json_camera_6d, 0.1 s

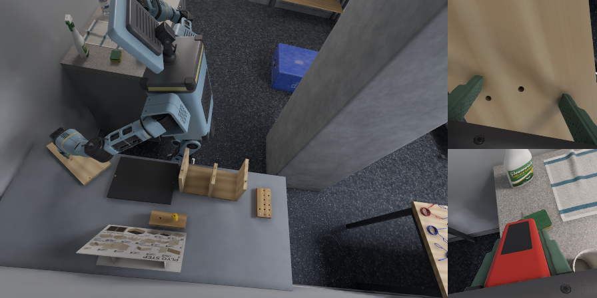R -621 -744 1307, -77 26 59, 8 -87 49, 42. L -880 32 1290, -15 48 86, 93 -23 29, 100. Base. Camera 2058, 15 -47 -87
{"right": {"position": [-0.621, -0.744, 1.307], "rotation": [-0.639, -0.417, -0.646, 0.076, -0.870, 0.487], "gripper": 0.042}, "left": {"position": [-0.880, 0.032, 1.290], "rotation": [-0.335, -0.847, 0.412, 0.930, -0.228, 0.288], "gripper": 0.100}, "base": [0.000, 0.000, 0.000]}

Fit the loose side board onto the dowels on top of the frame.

{"right": {"position": [-0.620, -0.744, 1.306], "rotation": [-0.638, -0.418, -0.647, 0.077, -0.870, 0.486], "gripper": 0.032}, "left": {"position": [-0.878, 0.025, 1.277], "rotation": [-0.335, -0.847, 0.412, 0.930, -0.228, 0.288], "gripper": 0.100}, "base": [0.000, 0.000, 0.000]}
